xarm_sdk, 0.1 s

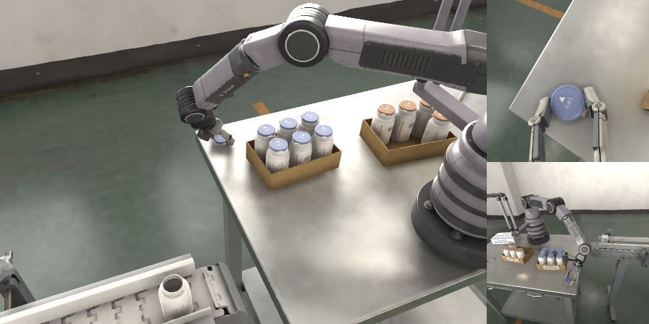R 371 -429 17, -41 -37 -83, -67 74 0, 39. Camera 618 353 683, -27 -69 -67, -93 36 0
arm.set_servo_cartesian([371.4, -429.0, 17.0, 179.9, -33.8, -137.9])
arm.set_gripper_position(360)

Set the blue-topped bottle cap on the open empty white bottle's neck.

arm.set_servo_cartesian([370.5, -428.6, 13.0, 179.9, -33.8, -137.9])
arm.set_gripper_position(273)
